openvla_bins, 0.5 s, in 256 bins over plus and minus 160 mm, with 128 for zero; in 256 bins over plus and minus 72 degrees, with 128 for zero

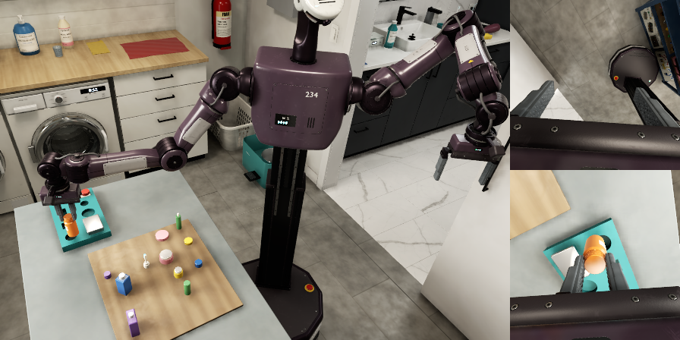R -623 154 1328, -5 80 60, -98 8 -19, 28. L 555 20 1080, -6 80 60, -99 -11 5, 110. Base. Camera 1085, 5 -80 -60

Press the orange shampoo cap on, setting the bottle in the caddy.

114 128 138 128 128 128 1 128 128 128 128 128 128 255 128 128 128
